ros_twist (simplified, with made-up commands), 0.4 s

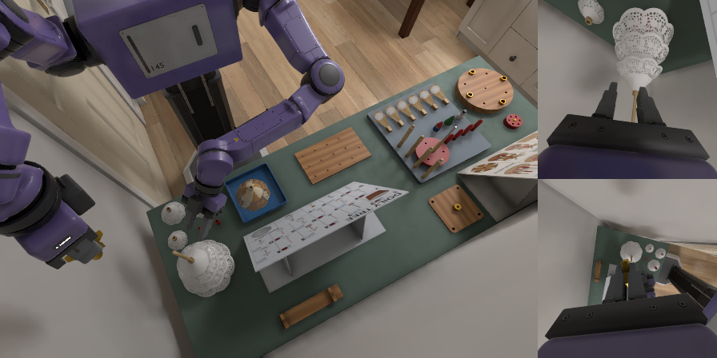R 600 -205 588, 9 -17 -98, -88 -47 0, 10. L 516 -129 225, 43 -57 -70, 80 59 1, 36. Camera 768 14 973, -38 10 -92, 39 92 -6

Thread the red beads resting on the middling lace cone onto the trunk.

right_twist: {linear: {x: 0.000, y: 0.000, z: 0.000}, angular: {x: 0.00, y: 0.00, z: 0.00}}
right_gripper: {position: 0.000}
left_twist: {linear: {x: -0.183, y: 0.066, z: -0.112}, angular: {x: 0.00, y: 0.01, z: -0.69}}
left_gripper: {position: 0.036}
